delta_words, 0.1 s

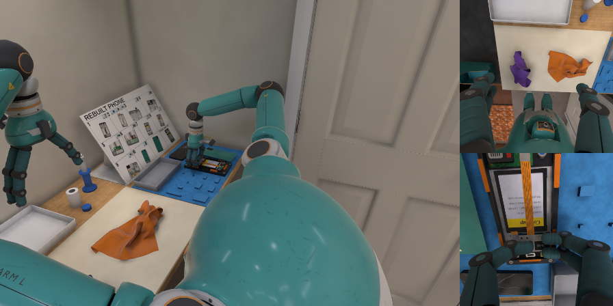R -126 649 1019, -1 100 0, -34 -1 -94, 10, tips 0 -12 124, 12 15 126, -12 15 126. L -371 351 489, 0 100 0, 34 0 94, 126, tips 0 75 145, 12 -74 147, -12 -74 147. Base. Camera 664, 1 50 86, 100 -2 0

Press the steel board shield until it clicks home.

R right 2 down 5 away 3 tipright 1 close 1t500499502i500499502m500498502 L away 2 tipaway 0 B500500500
